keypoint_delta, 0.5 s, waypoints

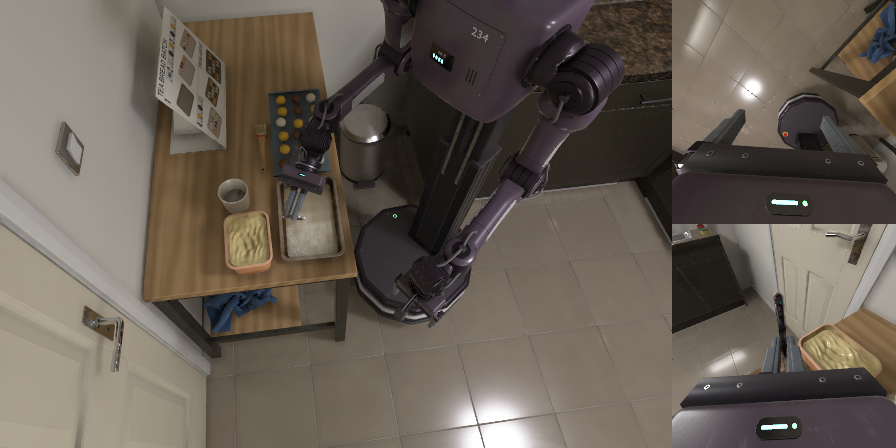R -112 1002 587, -32 47 -82, -93 0 36, 9. L 206 1089 368, 0 100 0, -68 0 73, 110. Base. Camera 2014, 1 87 49, 100 -1 0

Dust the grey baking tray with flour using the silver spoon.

R493504475490485496505485490 L499500501500500500500500500 B500500500
